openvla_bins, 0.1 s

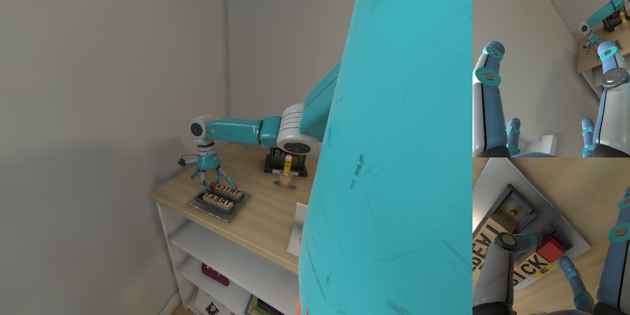R -87 97 601, 8 91 40, 47 -39 79, 34, tips 0 -24 124, 94 0 111, 0 24 123, -95 0 110. L -436 40 -168, 17 -35 92, 98 -3 -20, 126, tips 0 73 123, 73 0 123, 0 -73 123, -73 0 123. Base. Head -59 25. Camera 375, 0 -91 -42

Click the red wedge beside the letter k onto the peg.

129 124 128 128 128 128 68 128 128 128 129 128 127 128 128 128 128 128 128 128 128 128 128 128 128 255 128 128 128 128 128 128 128 128 128 128 128 128 128 128 128 128 128
